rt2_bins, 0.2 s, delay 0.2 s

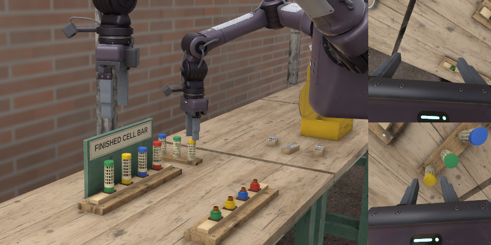R 460 -379 96, 0 0 -100, 49 -87 0, 42. L 538 279 323, 0 0 -100, 0 -100 0, 110. Base. Camera 269 1312 549, 12 -96 -24, -99 -13 2

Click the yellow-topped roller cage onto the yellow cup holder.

0 128 128 119 128 128 128 158 128 128 128 128 128 128 0 128 128 128
